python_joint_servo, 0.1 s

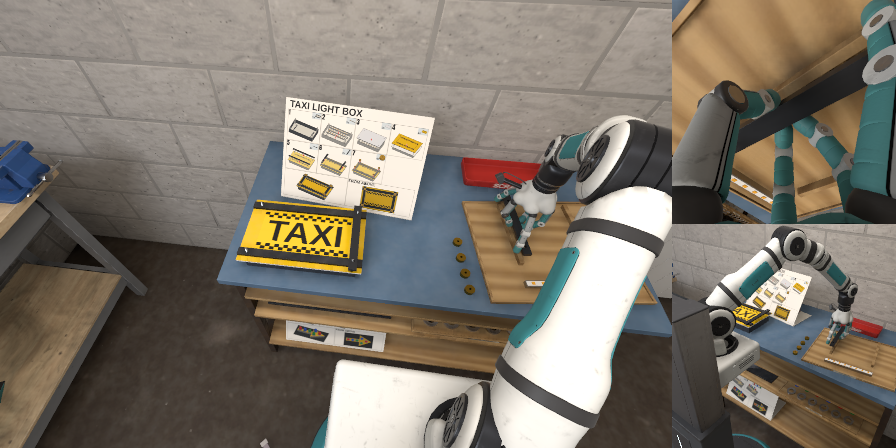R joints 22 47 82 0 51 61, 640 -235 59, 0 0 -100, 12 -99 0, 18, tips 0 -19 147, 90 -29 145, 9 13 146, -10 13 146, -89 -29 145. Torso joints 718. Base. Head 8 53. Camera 17 195 796, 59 8 -80, 14 -99 0
arm.servo_j([0.386, 0.824, 1.428, 0.000, 0.892, 1.060])
arm.gripper.move(0.018)
arm.move_thumb(0.000, -0.019, 0.147)
arm.move_index(0.090, -0.029, 0.145)
arm.move_middle(0.009, 0.013, 0.146)
arm.move_ring(-0.010, 0.013, 0.146)
arm.move_little(-0.089, -0.029, 0.145)
torso.move(0.718)
base.move(0.000, 0.000, 0.000)
head.move(0.140, 0.926)

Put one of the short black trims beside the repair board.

arm.servo_j([0.387, 0.826, 1.429, -0.002, 0.884, 1.060])
arm.gripper.move(0.003)
arm.move_thumb(0.000, -0.001, 0.136)
arm.move_middle(0.007, 0.000, 0.140)
arm.move_ring(-0.007, -0.002, 0.138)
head.move(0.138, 0.926)
